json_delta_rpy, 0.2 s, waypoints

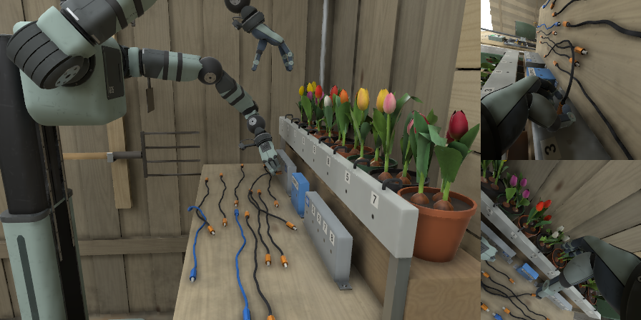R 550 81 1209, 0 0 -100, 100 0 0, 81, tips 13 -10 103, 18 89 104, 3 90 105, -11 90 102. L 589 217 846, 43 -3 -90, 7 100 0, 9, tips 17 -24 90, 15 -54 91, 6 -37 55, -9 -35 48. Base. Camera 405 -891 1198, 5 96 -26, 100 -6 -1

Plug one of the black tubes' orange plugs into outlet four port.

{"right": {"position": {"x": -0.4, "y": -0.1, "z": 0.2}}, "left": {"position": {"x": -3.5, "y": 0.0, "z": 0.4}, "rotation": {"roll": 0.0, "pitch": 0.1, "yaw": 0.0}, "grip": 0.13, "thumb": {"thumb_x": -2.6, "thumb_y": 0.9, "thumb_z": 0.7}, "index": {"index_x": -0.5, "index_y": -2.5, "index_z": 0.2}, "middle": {"middle_x": 0.0, "middle_y": -0.2, "middle_z": 5.0}, "ring": {"ring_x": 0.0, "ring_y": 1.4, "ring_z": 4.5}}}
